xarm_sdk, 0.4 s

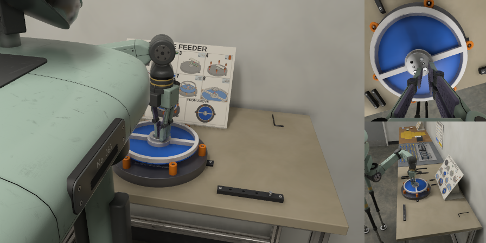R 605 -110 102, 0 0 -100, -34 -94 0, 13. Base. Camera -261 -306 589, 88 14 -45, 17 -98 4
arm.set_servo_cartesian([605.3, -110.0, 101.9, 179.9, -0.1, -20.0])
arm.set_gripper_position(95)
base.move(0.0, 0.0, 0.0)

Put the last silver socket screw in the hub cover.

arm.set_servo_cartesian([597.8, -130.9, 121.6, 180.2, 0.2, -25.2])
arm.set_gripper_position(98)
base.move(0.1, 0.0, 0.0)
